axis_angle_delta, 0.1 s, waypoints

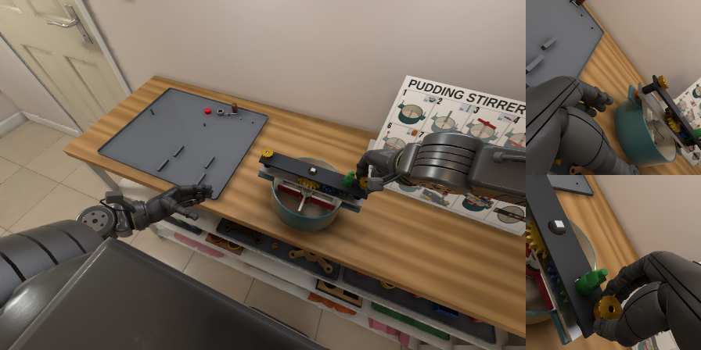R 471 -58 167, -2 -3 -100, 87 50 -3, 19, tips 13 22 104, 20 53 105, 5 54 105, -9 35 47, -18 35 42. L 299 265 126, 29 -96 -3, -89 -29 36, 81, tips 13 10 103, 18 -89 104, 3 -90 105, -11 -90 102, -24 -88 86. Base. Camera 119 31 589, 54 24 -81, 41 -91 0

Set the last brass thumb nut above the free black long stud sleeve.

right position: 0.0 0.0 -0.4; gripper: 0.5; thumb: 0.2 2.2 -0.8; index: -0.2 -1.1 -0.4; middle: -0.1 -1.1 -0.5; ring: 0.0 0.1 0.0; little: 0.0 0.0 0.0
left position: 0.0 0.0 0.0; rotation: 0.87 0.49 -0.01 0.6
base: 0.0 0.0 0.0
